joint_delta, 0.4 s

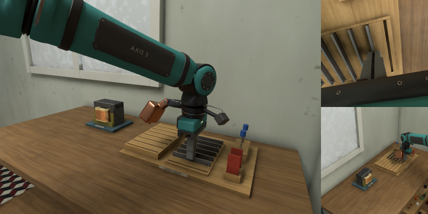R joints 51 12 98 0 70 -117, 506 -547 38, 0 0 -100, -92 40 0, 3. Camera -12 -509 324, 96 10 -27, 11 -99 1

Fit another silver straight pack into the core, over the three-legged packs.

R473481465500553527497
